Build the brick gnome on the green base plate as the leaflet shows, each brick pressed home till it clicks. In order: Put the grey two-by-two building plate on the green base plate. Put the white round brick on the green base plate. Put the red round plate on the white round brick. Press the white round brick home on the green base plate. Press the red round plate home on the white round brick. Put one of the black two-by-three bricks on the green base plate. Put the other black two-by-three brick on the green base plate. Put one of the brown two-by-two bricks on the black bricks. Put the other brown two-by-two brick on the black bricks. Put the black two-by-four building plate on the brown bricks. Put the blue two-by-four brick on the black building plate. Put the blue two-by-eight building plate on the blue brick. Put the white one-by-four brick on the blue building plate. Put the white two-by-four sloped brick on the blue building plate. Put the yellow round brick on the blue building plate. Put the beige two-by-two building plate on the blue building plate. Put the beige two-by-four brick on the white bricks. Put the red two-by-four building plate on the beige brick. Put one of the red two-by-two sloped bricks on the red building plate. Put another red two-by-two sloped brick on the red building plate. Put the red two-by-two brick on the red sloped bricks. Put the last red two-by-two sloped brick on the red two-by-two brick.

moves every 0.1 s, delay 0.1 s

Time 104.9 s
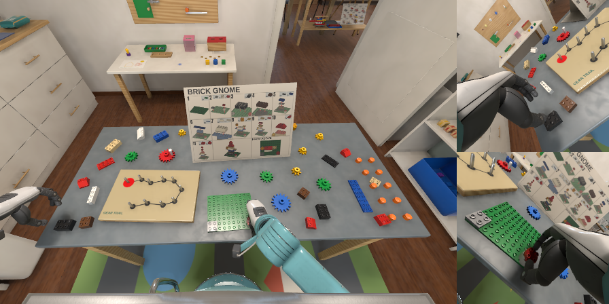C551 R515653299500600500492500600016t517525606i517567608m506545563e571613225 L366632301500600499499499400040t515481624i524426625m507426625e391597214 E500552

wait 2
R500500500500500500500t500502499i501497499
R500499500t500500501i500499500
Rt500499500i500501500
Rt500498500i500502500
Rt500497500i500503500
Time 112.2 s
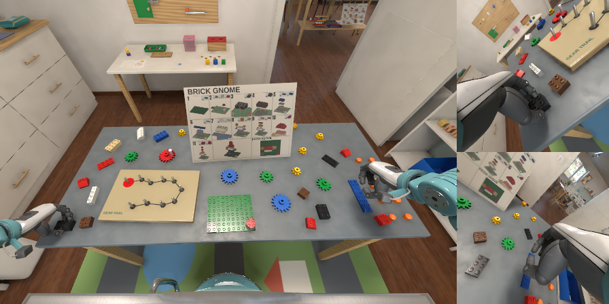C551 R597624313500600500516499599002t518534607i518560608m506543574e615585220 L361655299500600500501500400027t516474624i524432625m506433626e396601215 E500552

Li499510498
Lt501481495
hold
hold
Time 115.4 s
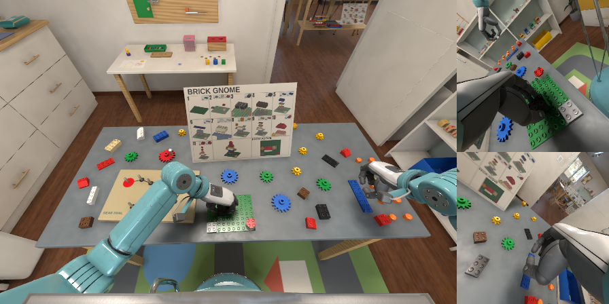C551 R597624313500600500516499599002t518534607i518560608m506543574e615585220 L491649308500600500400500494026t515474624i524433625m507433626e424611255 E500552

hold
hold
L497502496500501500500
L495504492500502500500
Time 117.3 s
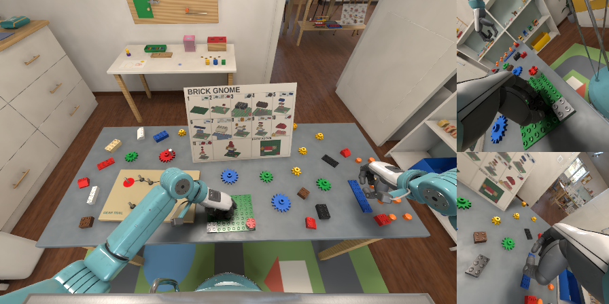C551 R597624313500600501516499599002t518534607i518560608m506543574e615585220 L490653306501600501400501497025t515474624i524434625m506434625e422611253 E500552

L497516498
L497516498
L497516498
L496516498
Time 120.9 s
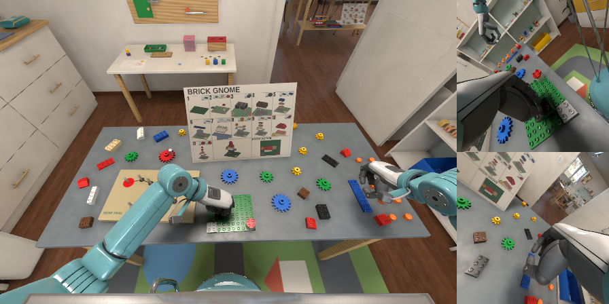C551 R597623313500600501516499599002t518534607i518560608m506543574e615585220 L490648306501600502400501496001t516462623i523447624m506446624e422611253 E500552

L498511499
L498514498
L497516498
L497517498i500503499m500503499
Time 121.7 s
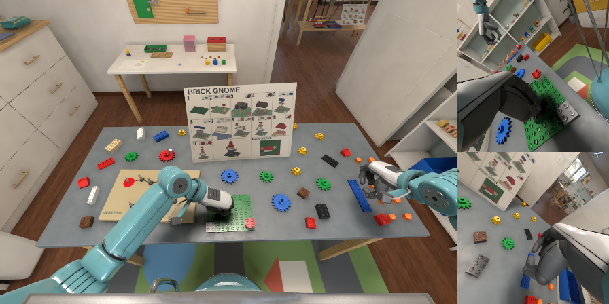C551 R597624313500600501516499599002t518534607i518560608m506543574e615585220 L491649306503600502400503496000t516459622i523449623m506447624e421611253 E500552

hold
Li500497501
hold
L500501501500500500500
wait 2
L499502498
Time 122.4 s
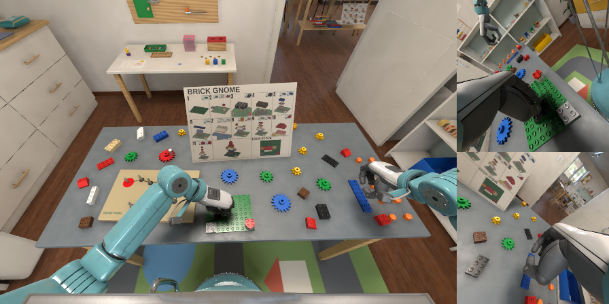C551 R597623313500600500516500599002t518534607i518560608m506543574e615584220 L491648306503600502400503496000t516460622i523447624m506447624e421611253 E500552

hold
hold
hold
L500500500
L500498500500500500500t500502501i501498500m500498500
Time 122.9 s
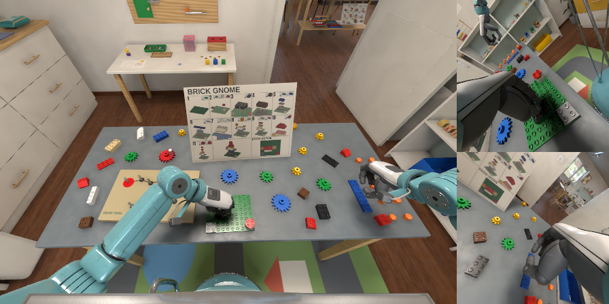C551 R597623313500600501516499599002t518534607i518560608m506543574e615584220 L491649306503600502400503496000t515459622i523447624m506447624e421611252 E500552

L500495500t500506502i501494501m500494501
L499494500t500507502i501493501m500493501
L496494501499501502500t500509501i500491500m500491501
L494496501498501503500t500504501i500496500m500497501
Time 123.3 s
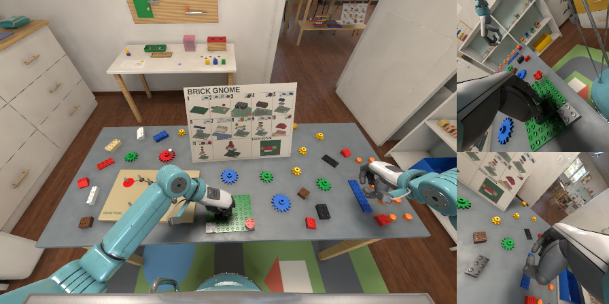C551 R597623313500600500516499599002t518534607i518560608m506543574e615584220 L490647306503600502400503496007t515464624i524442625m506442625e421611253 E500552

Lt500507500i500493500m500494500
L498500500499500501500t500511500i500490500m500490500
Lt500511500i500489500m500489500
hold
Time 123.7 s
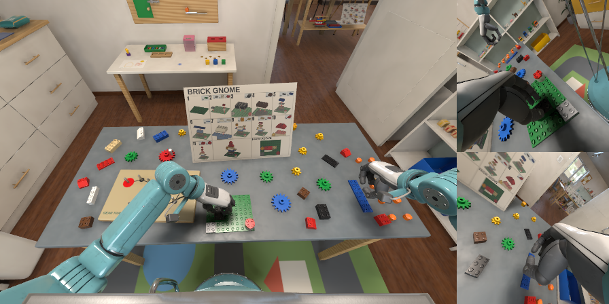C551 R597623313500600500516499599002t518534607i518560608m506543574e615584220 L489646306500600500400500497025t515473624i524433625m506433625e420610254 E500552

hold
hold
hold
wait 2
L501506500
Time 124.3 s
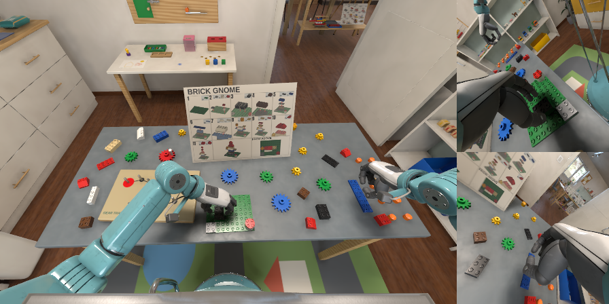C551 R597623313500600500516499599002t518534607i518560608m506543574e615584220 L488646306500600500400500497040t515480624i524426625m506426625e420610255 E500552

L501511500
L500513499
L500512500
L500508500
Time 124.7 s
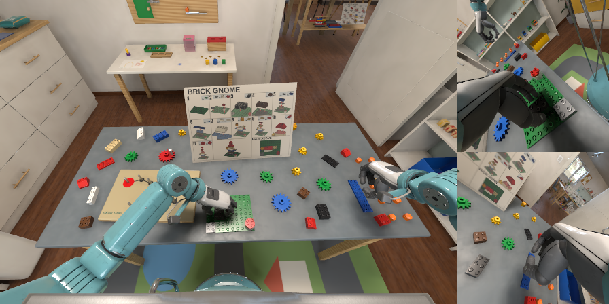C551 R597623313500600500516499599002t518534607i518560608m506543574e615584220 L489650306500600500400500497040t515480624i524426625m506426625e421610254 E500552

hold
hold
Lt500496500i500502500m500503500
Lt500491500i500508500m500508500
Lt500487500i500511500m500512500
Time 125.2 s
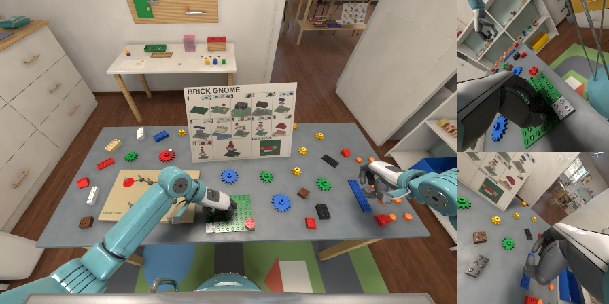C551 R597623313500600500516499599002t518534607i518560608m506543574e615584220 L489652306500600500400500497038t515480624i524426625m506427625e421610253 E500552

Lt500488500i500512500m500512500
Lt500497499i500501500m500501499
Lt501489496i499502498m500503497
Lt502481494i499505498m500506496
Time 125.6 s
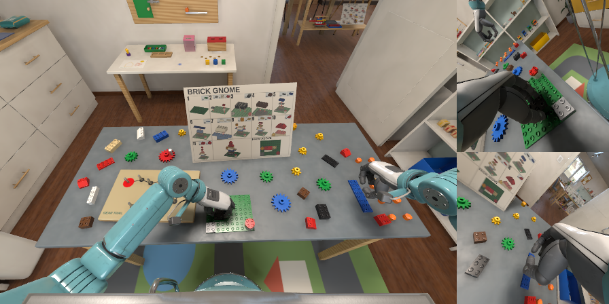C551 R597623313500600500516499599002t518534607i518560608m506543574e615585220 L489651306500600500400500497028t515476626i524433626m506433627e421610254 E500552

Lt502481494i499508497m500509496
Lt501482495i499510498m499510497
hold
hold
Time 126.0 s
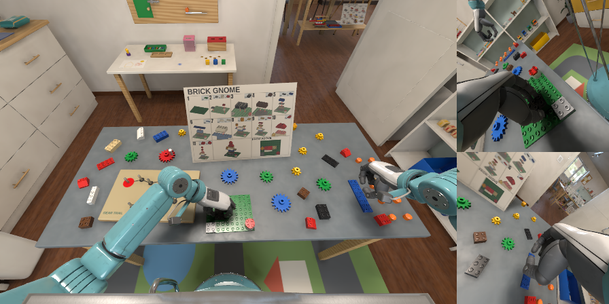C551 R597623313500600500516499599002t518534607i518560608m506543574e615584220 L489652306500600500400500497026t516473624i524432625m507432625e421610253 E500552

L500499500m500510496
L500498500
L500498500
L501499500
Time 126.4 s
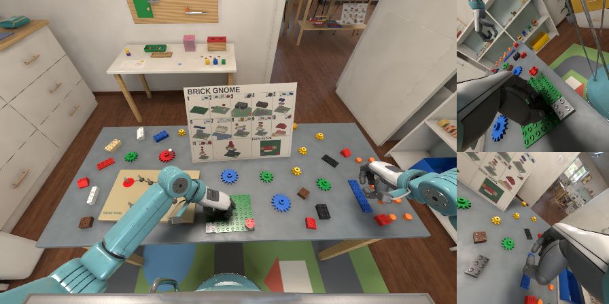C551 R597623313500600500516499599002t518534607i518560608m506543574e615584220 L489651306500600500400500497026t515473624i524432626m506432625e421610253 E500552

L501501500
L501503500
L500504500
L500504500
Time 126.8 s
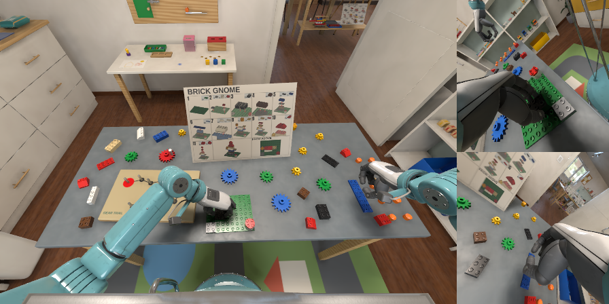C551 R597623313500600500516499599002t518534607i518560608m506543574e615584220 L489651306500600500400500497026t515473624i524432626m506432625e421610254 E500552

L501503500
L502503501
L501503501
L500503500
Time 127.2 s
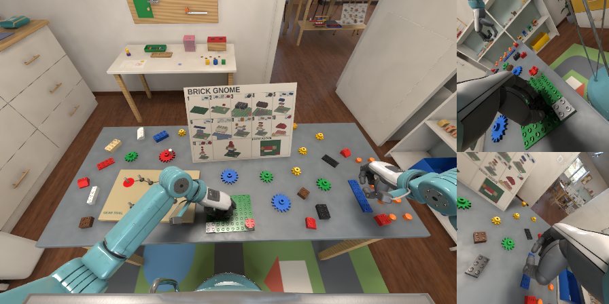C551 R597623313500600501516499599002t518534607i518560608m506543574e615585220 L490652306500600500400500497026t515474624i524433625m506433625e421610254 E500552

L499503499
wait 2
L499499499
L499497499
L500497500500499501500
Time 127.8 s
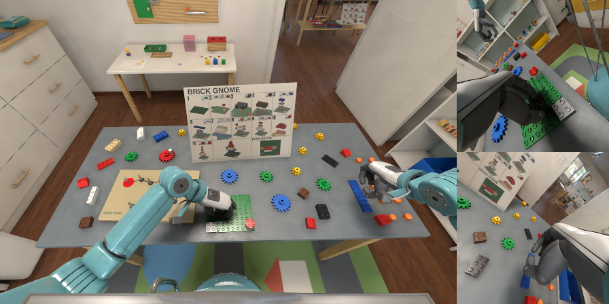C551 R597624313500600500516500599002t518534607i518560608m506543574e615584220 L489651306500600500400500497026t515474624i524433625m506433625e421610254 E500552

L500498500
L500501499500499500500
L500503499
L500504500t502481495m499509498
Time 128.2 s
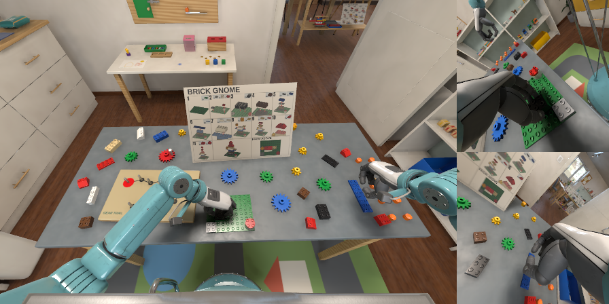C551 R597623313500600500516499599002t518534607i518560608m506543574e615585220 L489651306500600500400500496026t515474624i524433626m506433625e421610253 E500552

L500504500
L501503500
L502503501
L501503501
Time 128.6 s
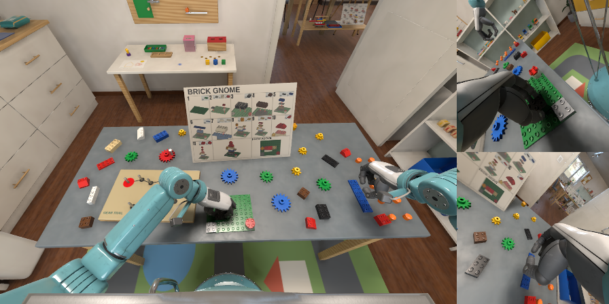C551 R597623313500600501516499599002t518534607i518560608m506543574e615585220 L490652306500600500400500496026t515474624i524433625m506433626e421611253 E500552

hold
L499502500
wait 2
L499503499t503472490i498513496m500513495
L498506499t504467487i498516495m500515493
L498509499t504465487i498517495m500517493
L498511499
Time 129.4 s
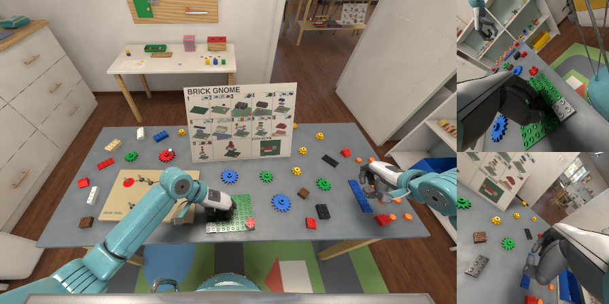C551 R597623313500600501516499599002t518534607i518560608m506543574e615585220 L490652306500600500400500496025t515473624i524433625m506433625e421611253 E500552

L497513498499500501500t504466487
L497514498
L496514497
L496516497
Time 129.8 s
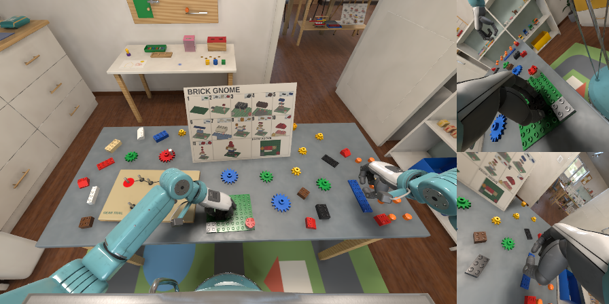C551 R597624313500600501516499599002t518534607i518560608m506543574e615585220 L490653307501600501400501495025t516473624i524433625m507433625e421611253 E500552

hold
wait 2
Rt500497504i499503505m499500504
Rt500484514i499517515m499505522
Rt501467518i501533517m498527543
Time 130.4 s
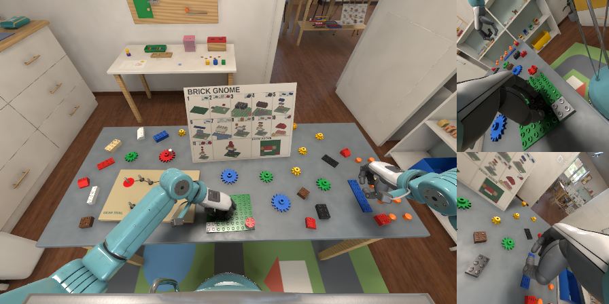C551 R597624313500600501516499599006t518532609i518563612m506543577e615585220 L490653307501600501400501495025t516473624i524433625m507433625e421611254 E500552

Rt499464512i503537509m499552544
Rt497471502i505526500m501552526
Rt497484498i505512498m503537507
Rm502517500
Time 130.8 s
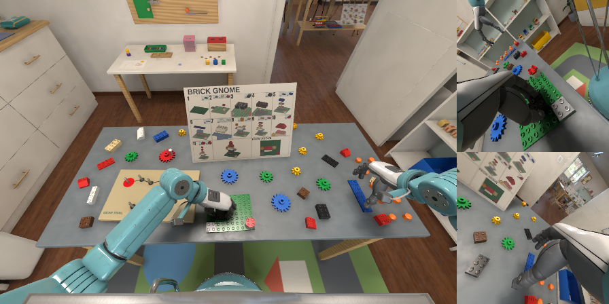C551 R597624313500600501516499599091t516493624i521603625m505595626e615585220 L490653307501600501400501495025t516473624i524433625m507433625e421611254 E500552

hold
Ri501500500m500503500
Ri501498501m500499500 Lt503468488i497516495m498516494
Rt500506501i500491501m500493500 L497511498t501484496i499508498m499508498
Rt500511501i500485501m500488500 L499504499500500500500t501500500i501500500m501500500
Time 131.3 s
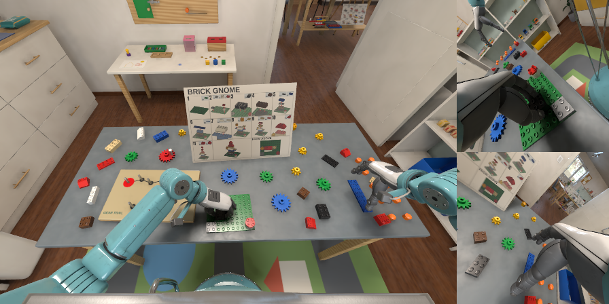C551 R597623313500600501516499599096t515488623i524604625m507605625e615585220 L490653307501600501400501495025t515473624i524433625m507433625e421611254 E500552

Rt500512501i500488500m500488500 L500500500t500501500i501499500m501499500
Rt500513500i500490500m500488500 Lt500501500i500499500m500499500
Rt500512500i500496500m500488500 Lt500501500i499498500m500498500
Rt500505500i500496500m500495500 L500500500t500503500i500497500m500497500
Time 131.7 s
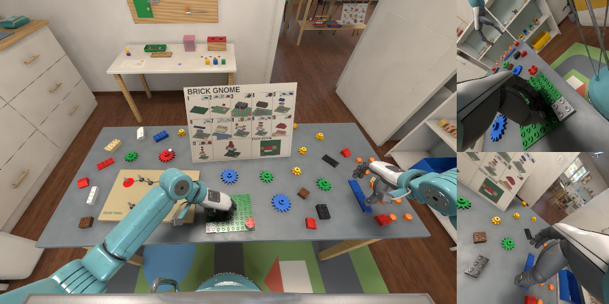C551 R597623313500600500516499599070t515504624i524588626m506589625e615584220 L490653306501600501400501495030t516476625i525431626m507431626e421611253 E500552

R496505499t500505500i500496500m500495500 L500493500t500505500i500495500m500495500
R491512497500498500500t500504500i500496500 L499483500i500497500m499497500
R483521494500496500500i500499500 L490475501500497499500t500502500
R476530492500493500500t500507500i500498500m500496500 L475471503500493500500i499500500
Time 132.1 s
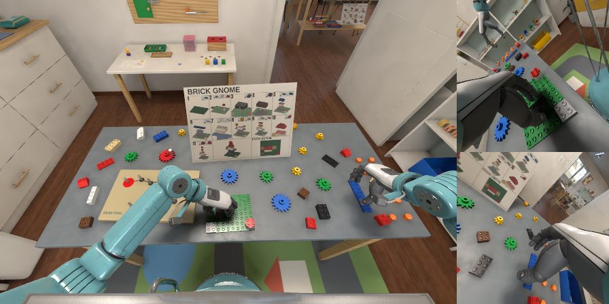C551 R594627312500600501514499599058t515510624i524583626m506583625e614585219 L489648306501600501400501495039t515480625i524427626m507427626e420610253 E500552

R472535491500491500500t500501500i500499500m500499500 L459473504500486500500
R471536490500491500500t500499500m500501500 L448480504499479500500e471496476
R475530491500493500500 L443486504499473500500e473496469
R481522494500495501500m500501500 L443489505500470500500t500499500e476495466
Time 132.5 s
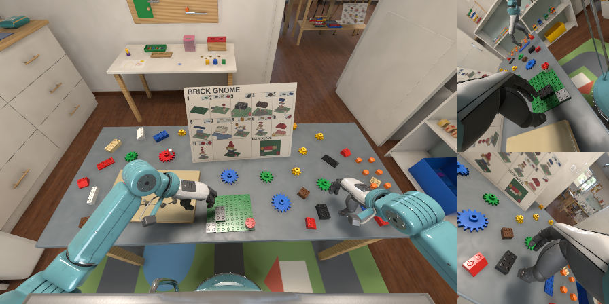C551 R583641309500600500503500600055t515512624i524583626m506582625e609591216 L471638308501600501404501471039t515480624i524427626m507427626e410609248 E500552

R489513497 L444490505500468501500e481495467
R496506499 L446490505499467501500e488496469
L448491505499467500500
L450491505500468500500
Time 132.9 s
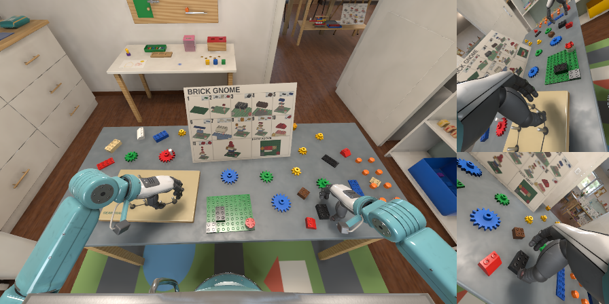C551 R579646308500600500499500600056t515512624i524583626m506582625e606593215 L448633311501600500428501431038t515480624i524427626m507427626e402607235 E500552

L449491505500468501500
L448491505500468501500
L446491505500468501500e506502490
L444490505499468500500e507503496
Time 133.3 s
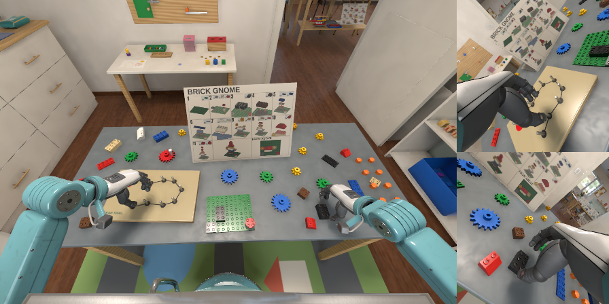C551 R579646308500600500499500600056t515512624i524583626m506582625e606593215 L426629313500600501467501406038t515479624i524427626m507427626e401606226 E500552

L444490505499471500500
L447490505500476501500
L457492504500482501500
L469494503500488501500
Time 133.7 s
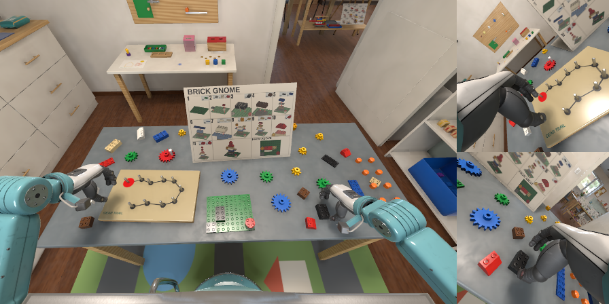C551 R579646308500600500499500600056t515512624i524583626m506582625e606593215 L403625315500600501505501400038t515479624i524427626m507427626e401606225 E500552

L481497502500494500500
L492499501
hold
hold
